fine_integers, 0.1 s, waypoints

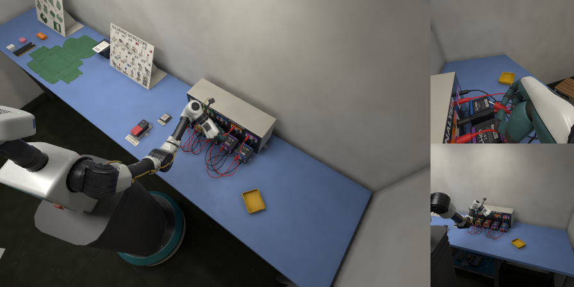R 484 -483 167, 21 -61 -77, -85 -51 17, 1, tips 18 34 106, 19 56 108, 7 45 63, -11 44 55, -22 42 50. Base. Camera -115 -648 1207, 46 17 -87, 30 -95 -3
48394,-48342,16728,22831,-12033,6876,115,1808,3448,10602,1853,5626,10783,657,4500,6255,-1055,4356,5549,-2227,4166,5015,0,0,0

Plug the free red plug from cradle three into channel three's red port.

48908,-47438,16611,23243,-11505,6696,0,1832,4069,10307,1962,4993,10395,657,4503,6249,-1075,4375,5536,-2189,4167,5004,-17,25,9
